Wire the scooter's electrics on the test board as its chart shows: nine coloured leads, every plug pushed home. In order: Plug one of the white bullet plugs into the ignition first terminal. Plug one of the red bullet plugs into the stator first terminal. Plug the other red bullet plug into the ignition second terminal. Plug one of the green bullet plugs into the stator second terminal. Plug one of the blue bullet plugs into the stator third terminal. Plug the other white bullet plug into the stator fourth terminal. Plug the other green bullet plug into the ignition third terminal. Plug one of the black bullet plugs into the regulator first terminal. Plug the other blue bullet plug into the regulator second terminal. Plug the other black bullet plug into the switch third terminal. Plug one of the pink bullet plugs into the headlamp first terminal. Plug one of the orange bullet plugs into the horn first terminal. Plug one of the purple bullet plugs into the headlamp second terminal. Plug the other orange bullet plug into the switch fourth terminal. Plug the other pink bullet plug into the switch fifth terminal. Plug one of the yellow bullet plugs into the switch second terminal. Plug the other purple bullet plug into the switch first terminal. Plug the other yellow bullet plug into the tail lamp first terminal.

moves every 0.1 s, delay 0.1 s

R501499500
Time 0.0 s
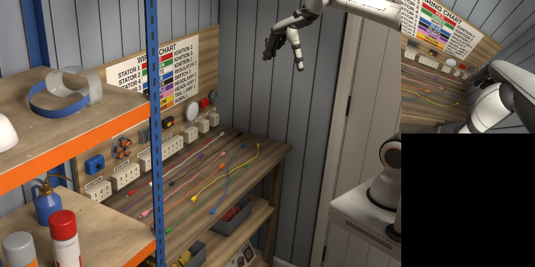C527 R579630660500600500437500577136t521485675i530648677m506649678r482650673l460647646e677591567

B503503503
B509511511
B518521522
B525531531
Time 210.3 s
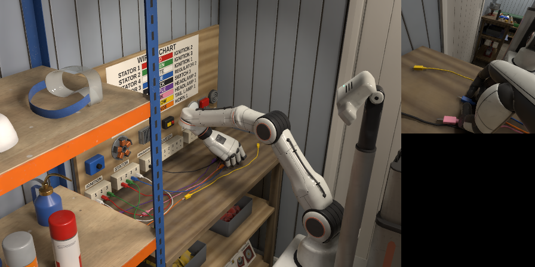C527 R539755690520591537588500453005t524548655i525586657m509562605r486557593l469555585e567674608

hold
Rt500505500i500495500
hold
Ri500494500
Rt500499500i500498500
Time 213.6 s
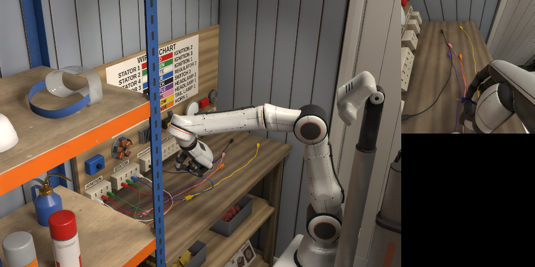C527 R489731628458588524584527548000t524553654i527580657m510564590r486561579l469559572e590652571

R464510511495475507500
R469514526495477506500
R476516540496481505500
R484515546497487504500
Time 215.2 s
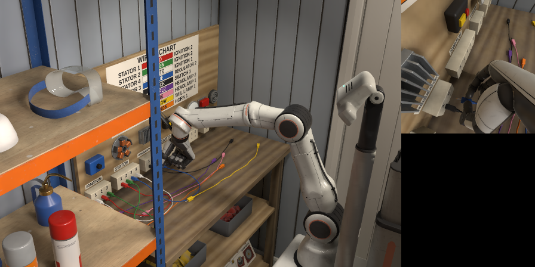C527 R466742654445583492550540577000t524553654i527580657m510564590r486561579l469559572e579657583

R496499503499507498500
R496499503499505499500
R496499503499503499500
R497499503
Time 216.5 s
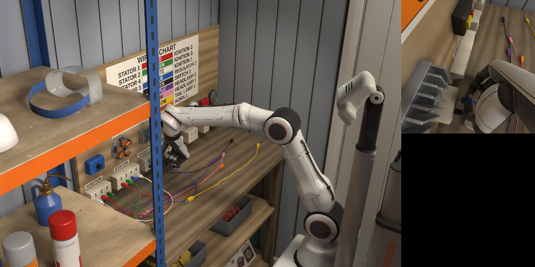C527 R462743657447585495559540570000t523553654i527580657m510564590r486561579l469559572e572661586

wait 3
R499498501
R497498502
R496499503
R496499503
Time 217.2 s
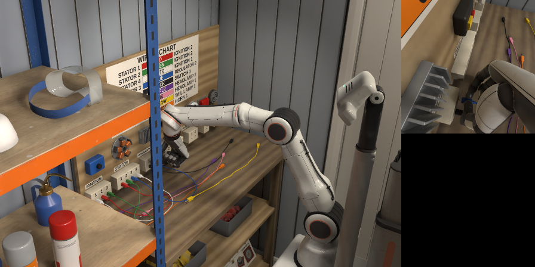C527 R461742657447585495559540570000t523553654i527580657m510564590r486561579l469559572e571662586

R495499504
R494499505
R494499505t507520491
R494500504
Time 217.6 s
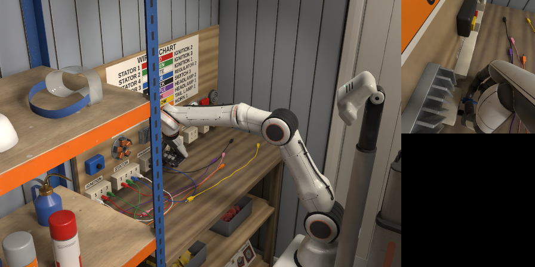C527 R460742658447585495559541570000t521554653i527580657m510564590r486561579l469559572e569663587

hold
hold
R498500502
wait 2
R499500501
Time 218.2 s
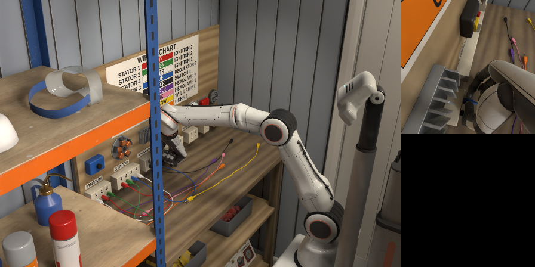C527 R459742658447585496559541570000t520554653i527580657m510564590r486561579l469559572e569663588

R500500500
R501499499
R502499499
R502500499
Rt508520489
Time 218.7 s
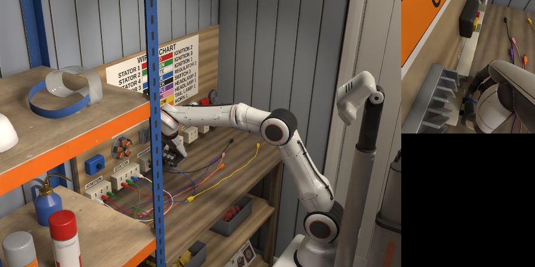C527 R459742658447584496558540570000t521554654i528580657m510564590r486561579l469559572e569663587

hold
hold
Rt504511495i501489494
Rt499500500i500499500
Rt500499500i500501500
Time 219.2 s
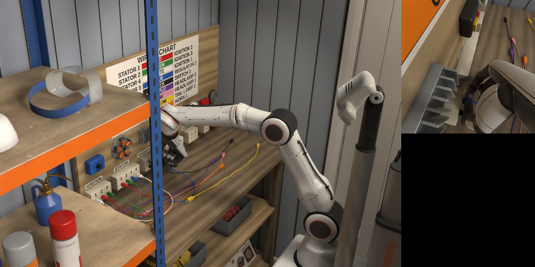C527 R459742658447585496558540570000t522553654i528580657m510564590r486561579l469559572e569663587

Rt500498500i500502500
Rt501498500i500502500
Rt500497500i500503500
R501499500t501493500i499506499m500499506r500498505l501498504
Rt502494500i498505499m500498510
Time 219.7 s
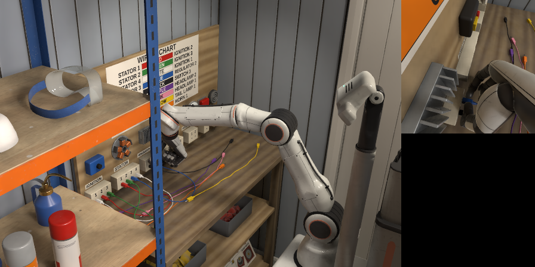C527 R459743658447585495558540570002t522550654i528583657m510564590r486561579l469559572e569663587

Rt503494501m499498511r500498510l501497508
Rt503496501m499500508r500498507l500499505
Ri499500500m499500506r500500505l500499504
Rt500501500r500500503l501500502
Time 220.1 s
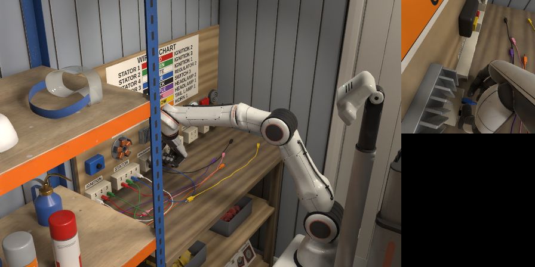C527 R459742658447585495558540570009t524544654i526588656m509561601r486558589l469556580e569663587

Rr500500503l501500502
Rl501500502
Rm500501501r500499502l500500503
R506496499
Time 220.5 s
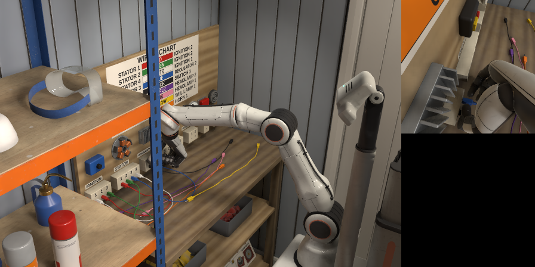C527 R459742658447585495558540570009t525545654i525588656m509561604r486558592l470556582e569663587

R515489499r500500501
R525482502501502500500t500501500
R534480508502506499500
R539481516503510497500
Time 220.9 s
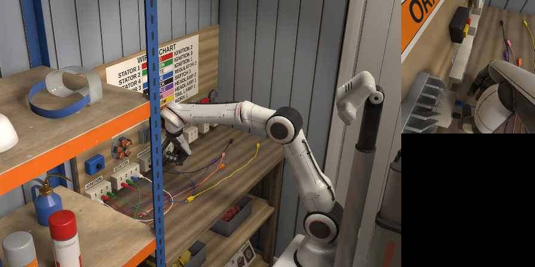C527 R465738658447585497559540570009t525545654i525588657m509562605r486557594l469556585e574660585

R542483525504512496500
R543488531504513496500
R543491535505514496500
R543494538505514496500
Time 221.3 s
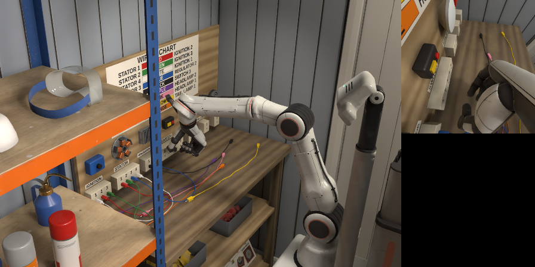C527 R483732669450586510571534561008t525546654i525588657m509562605r486557594l469556585e582657584

R542497538504514495500
R541500539504514495500
R540502540505514495500
R539504540505514495500
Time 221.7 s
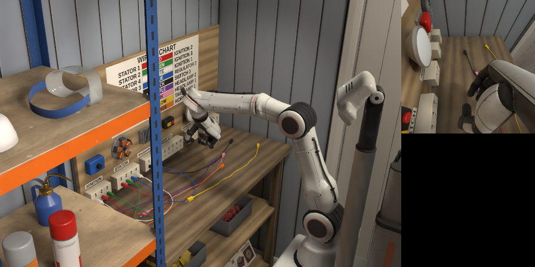C527 R501730687459588524584527547008t525546654i525588657m509562605r486557594l469556585e583657588

R539506540504514495500
R538508541504514495500
R538511541504514494500
R536514539504514494500
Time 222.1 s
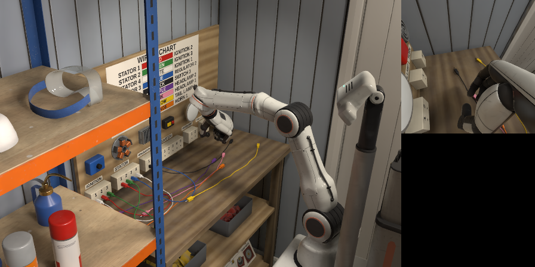C527 R518733705471588536593519530008t525546654i525588657m509562605r486557594l469556585e581660595

R535516538504514494500
R530518533503513495500
R524519528503511496500
R518520523503508497500
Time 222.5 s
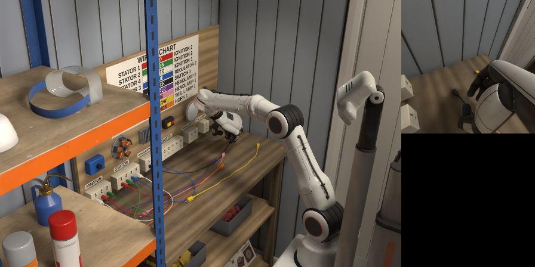C527 R533740722485589544599510512008t525546654i525588657m509562605r486557594l469556585e577667607

R511518516501504498500
R506514509
R502506503
hold
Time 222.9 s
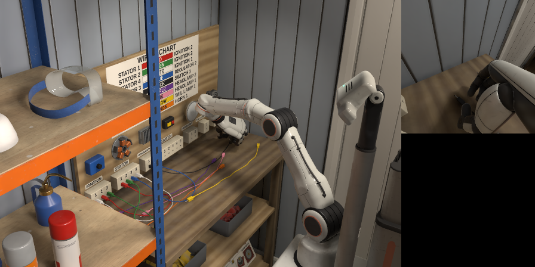C527 R539748730492588546600507504008t525546654i525588657m509562605r486557594l469556585e574673614

R500498499501500500500
hold
hold
hold
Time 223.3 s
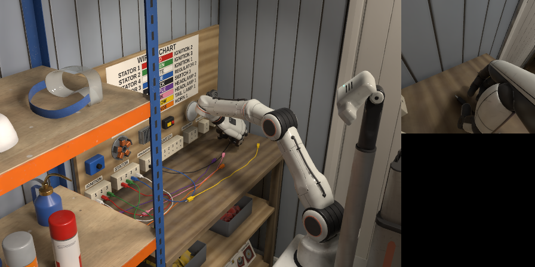C527 R539748730492588547600507504008t525546654i525588657m509562605r486557594l469556585e574673613

hold
R500499499
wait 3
R501500503500502500500t500501500i500499500
R502501507500503500500t500504498i501495498m500500498r500500498l501500498
R503504508500504500500t500501499i500498499m500500501r499500500l501500500
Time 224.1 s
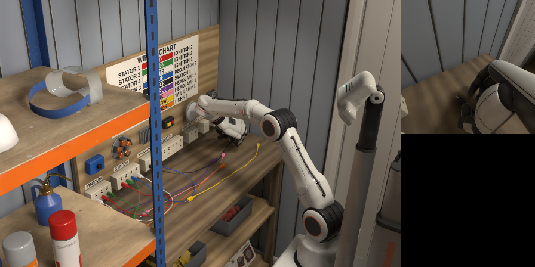C527 R539748731493588547600507502008t525546654i525588657m509562605r486557594l469556585e574674614

R502506506500504500500t500505498i501495498m500500498r500500497l501500498
R501507504t500498501i500501501m500500502r500500501l500500501
R501508502500501500500
R501507500500501500500
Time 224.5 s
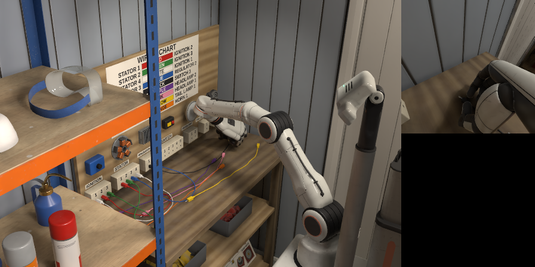C527 R540752734495588547600507498004t525548653i526585656m509561604r486557592l470556584e572678618

R500507499
R500504499
R501502499
R501500499
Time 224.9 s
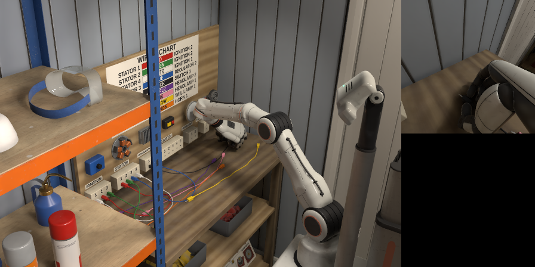C527 R540755734495588547600507497006t525546654i526587656m509561606r486557593l470556584e571679619

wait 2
R500500500
Rt500503500i500497500
Rt500505500i500495500
R501499499
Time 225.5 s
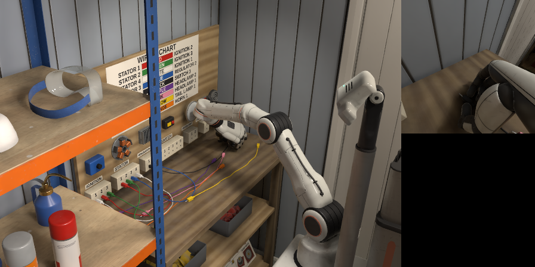C527 R540755734495588547600507497006t525547654i526586657m509561606r486557593l470556584e571679619

Rt499504500i500495500
Rt500498500i500499499
Rt500501499i500496498m500500498r500500499l500500499
Rt501505497i501493496m500499495r500500496l501500496
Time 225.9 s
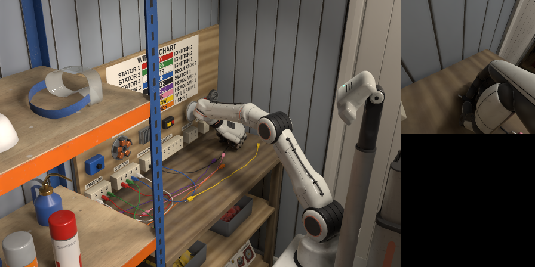C527 R540755734495588547600507497000t524550654i526582657m509561605r486557593l470556584e571679619

Rt501509496i501492496
Rm500500495r500500496l501501496
Rt501509497i501492497m500500495r500500496l501501496
Rr500500496
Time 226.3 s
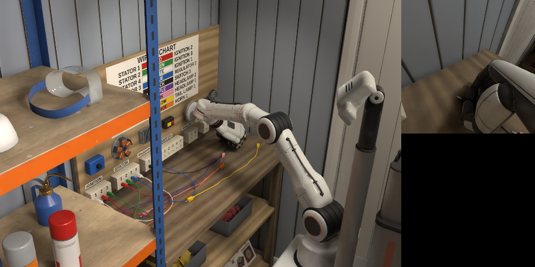C527 R540755734495588547600507497000t524552653i526580656m509561600r486557589l470556580e571679619

Rm500500496r500501496l500501497
Rm500500496r500501496l500501497
R500498497t502510496i502490495m500500496r499501496l500501497
R500495488t503517492i503483490m500501497r499501497l500501497
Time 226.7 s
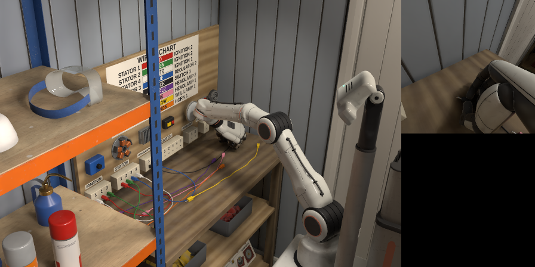C527 R540755734495588547600507497000t524552653i526580656m509561595r486558584l470558576e571679619

R500491477t503519491i504481489m500501497r499502498
R499486466t503520490i504480488m500502498r500502498l500501498
R497482458m500502498
R495479451500499500500t504520490r500502498
